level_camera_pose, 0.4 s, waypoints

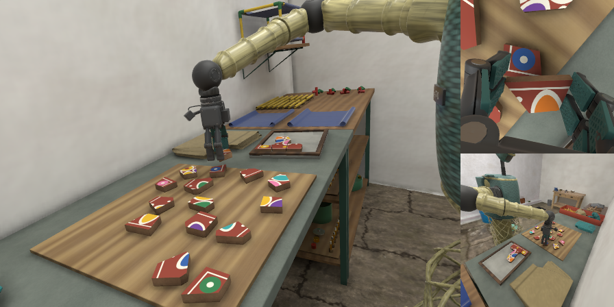R -73 265 847, -1 100 1, 18 -1 98, 72. Base. Camera 344, -4 31 95, 99 13 0
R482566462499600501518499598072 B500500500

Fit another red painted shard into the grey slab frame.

R505566493500600500545500589061
